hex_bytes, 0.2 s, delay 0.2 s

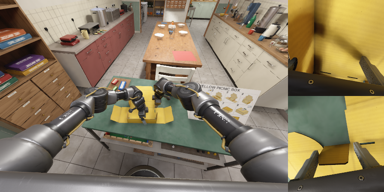R 108 710 548, -6 97 22, -3 22 -98, 75. L 12 735 420, 25 97 -3, 4 2 100, 110. Base. Head 2 49. Camera 753, 0 75 66, 100 0 0

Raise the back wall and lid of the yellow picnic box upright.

7EF86179B93480D7EA500800800800800800800003800800800800800
